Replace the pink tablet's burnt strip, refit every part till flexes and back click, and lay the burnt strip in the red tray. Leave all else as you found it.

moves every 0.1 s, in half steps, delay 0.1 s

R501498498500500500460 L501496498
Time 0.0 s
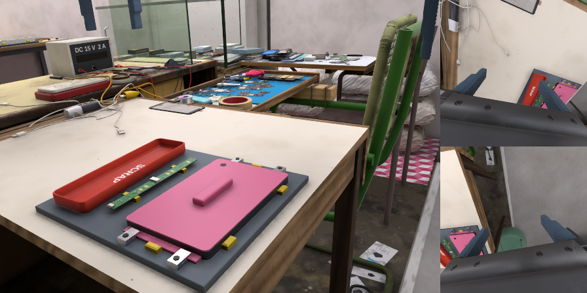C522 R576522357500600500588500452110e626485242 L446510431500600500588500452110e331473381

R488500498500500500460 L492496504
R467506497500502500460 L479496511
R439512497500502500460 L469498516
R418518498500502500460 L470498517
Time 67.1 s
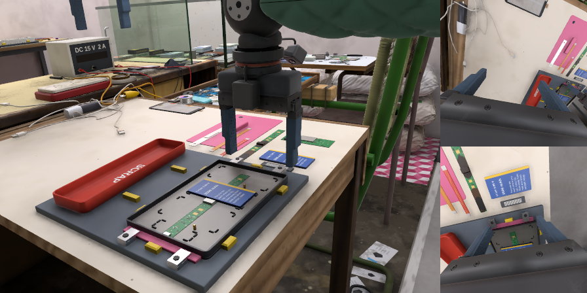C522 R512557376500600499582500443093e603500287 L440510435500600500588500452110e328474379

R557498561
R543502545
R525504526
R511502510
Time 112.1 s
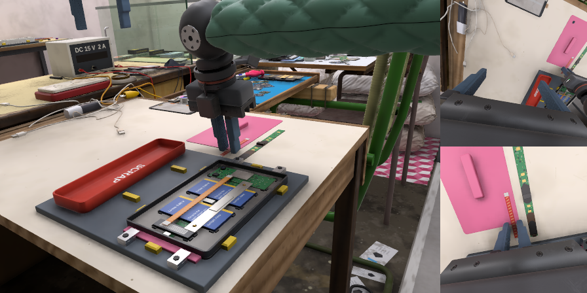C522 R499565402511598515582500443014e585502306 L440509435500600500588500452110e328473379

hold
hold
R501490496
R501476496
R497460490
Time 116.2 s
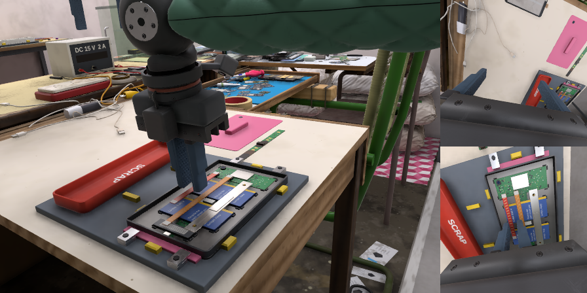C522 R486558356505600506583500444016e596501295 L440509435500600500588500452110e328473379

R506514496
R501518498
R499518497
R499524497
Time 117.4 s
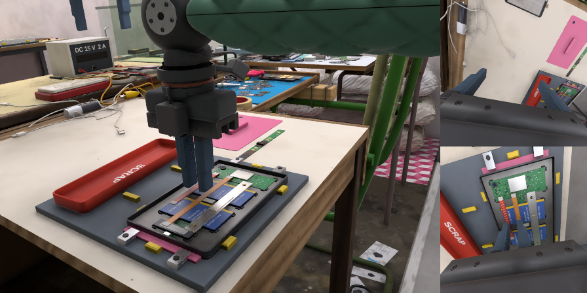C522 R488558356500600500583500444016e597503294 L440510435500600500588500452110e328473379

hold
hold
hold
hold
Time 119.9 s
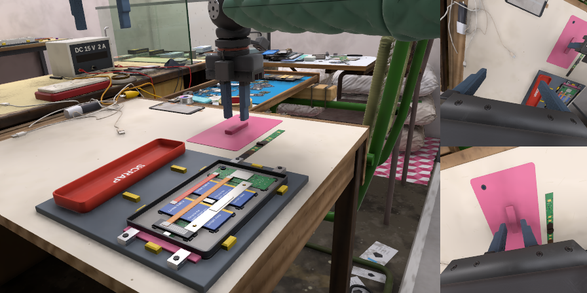C522 R504558429500600499583500443030e567501319 L440510435500600500588500452110e328473379

hold
R501514498
R501530498
R501532498
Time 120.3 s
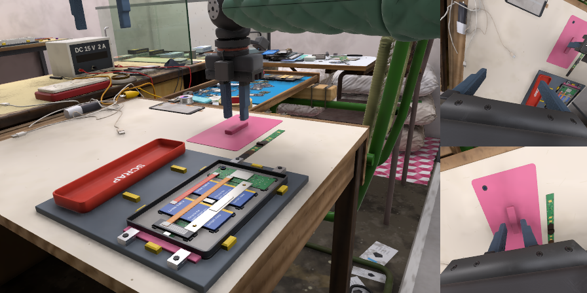C522 R504559430500600500583500444030e567501319 L440509435500600500588500452110e328473379

R501518498
hold
R501500498
R501496498
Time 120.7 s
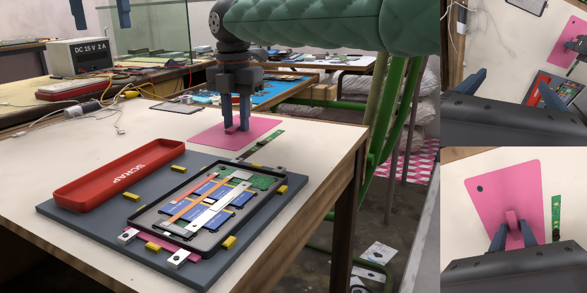C522 R504564430500600500583500444030e566504319 L440510435500600500588500452110e328473379

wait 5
R501496496
hold
hold
hold
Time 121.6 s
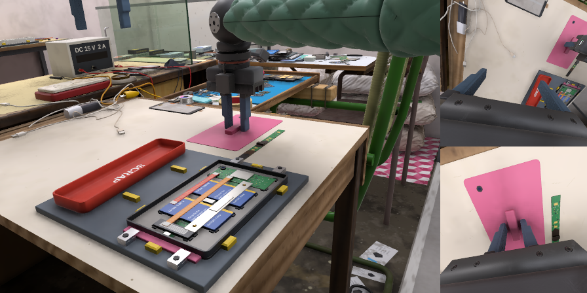C522 R504564430500600500583500444030e567504319 L440509435500600500588500452110e328473379

R501496498500500500470
hold
hold
hold
hold
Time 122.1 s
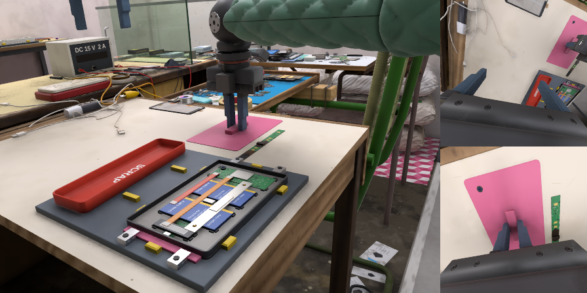C522 R504564430500600500583500444017e566504319 L440509435500600500588500452110e328473379

hold
R501490498
R501480498
R498464487
R496448469e507478498
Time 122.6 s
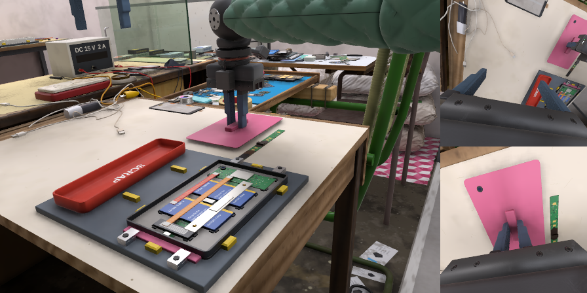C522 R504562430500600500583500444017e566503319 L440510435500600500588500452110e328473379

R493450442
R489468413
R488490393
R485498388e550510463
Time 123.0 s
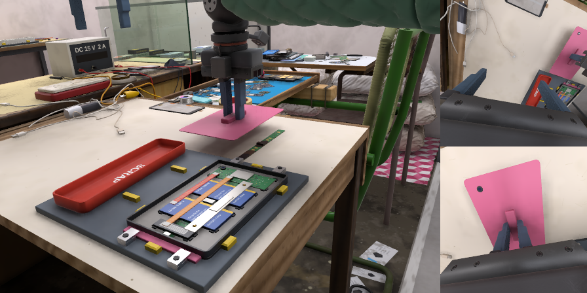C522 R502555416500600501583500444017e575499314 L440509435500600500588500452110e328473379

R485498390e549508460
R483498388e543512463
R483498388e542516462
R483498388e539510463
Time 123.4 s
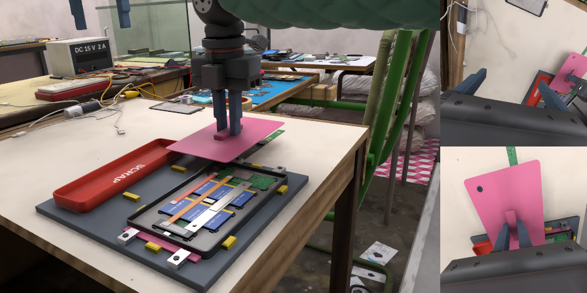C522 R499555394500600501583500444017e587500304 L440509435500600500588500452110e328473379

R485498388e536506464
R486498386
R486498386
R484498386
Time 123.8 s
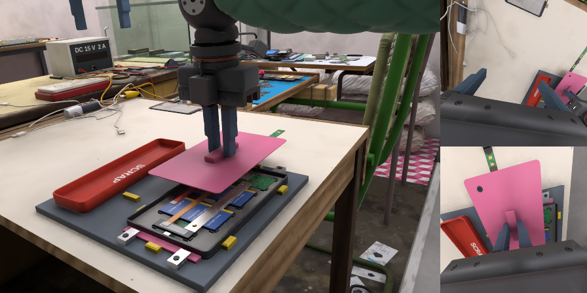C522 R496555371500600501583500444017e596500296 L440509435500600500588500452110e328473379

R487502402
R490510428
R493514455
hold
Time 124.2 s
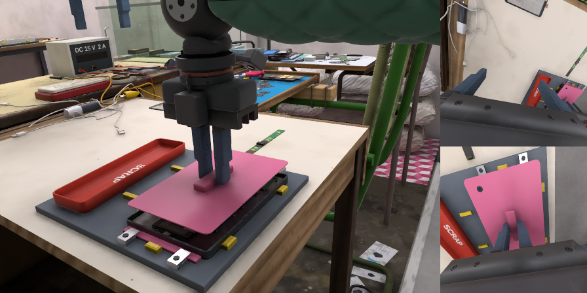C522 R493556354500600500583500444017e601502289 L440509435500600500588500452110e328473379

hold
hold
hold
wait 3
R501504498e497504503
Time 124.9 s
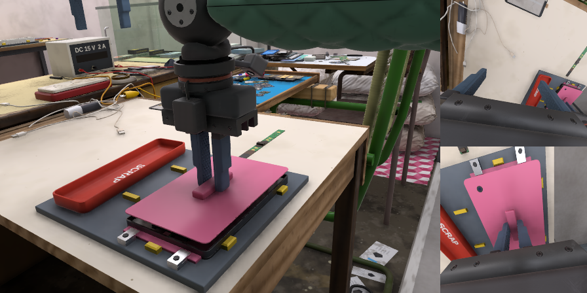C522 R493557353500600500583500443017e602503289 L440509435500600500588500452110e328473379

R501510498e497506503
R501514498
R501516496
R501516498
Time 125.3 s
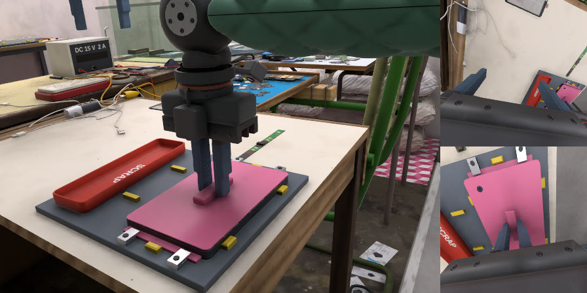C522 R493559353500600500583500444017e602503289 L440509435500600500588500452110e328473379

R501520498
R501522498
hold
R501510498
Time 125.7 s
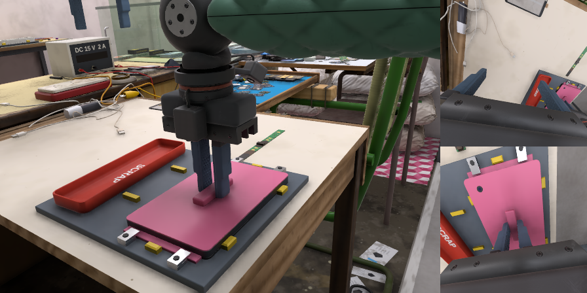C522 R493559353500600500583500444017e602504289 L440509435500600500588500452110e328473379

R501500496
R501498496
hold
R501496498
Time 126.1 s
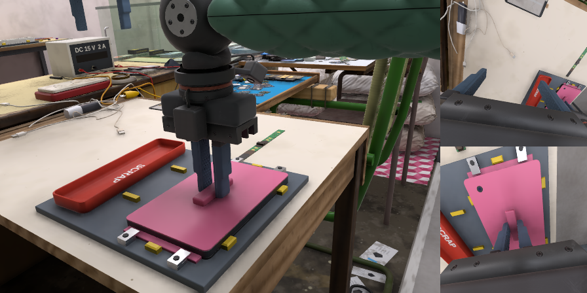C522 R493559353500600500583500444017e602504289 L440510435500600500588500452110e328473379

hold
R501498498500500500510
R501498498500500500505
hold
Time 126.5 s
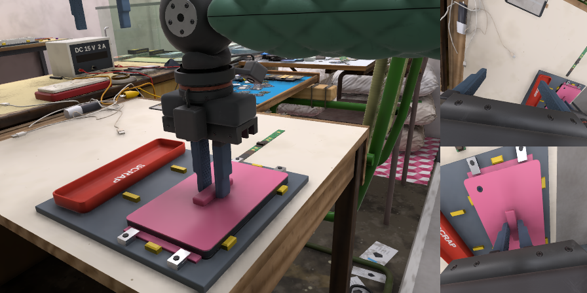C522 R493559353500600500583500444027e602504289 L440509435500600500588500452110e328473379

hold
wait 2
R501494496
R501480496
R503468503
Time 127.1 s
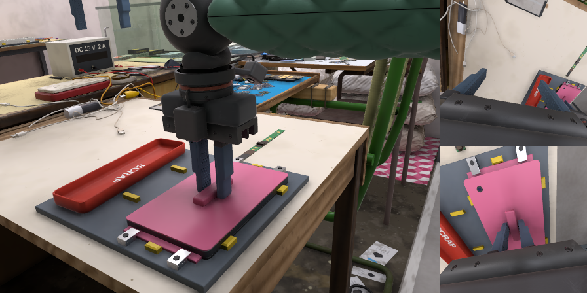C522 R493559353500600500583500444022e602504288 L440509435500600500588500452110e328473379

R512470530
R523480559e488492515
R534490583e482494521
R540494595e481496523
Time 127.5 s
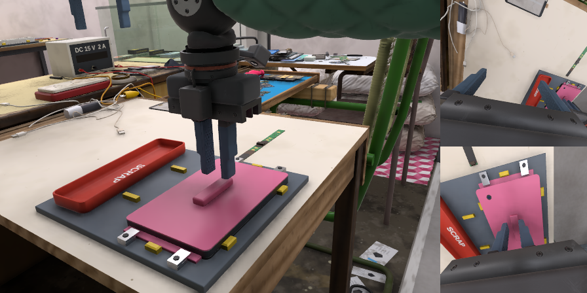C522 R496554359500600500583500444022e601501290 L440509435500600500588500452110e328473379

R542498600
R540496602
R540496602
R540498602e462502539
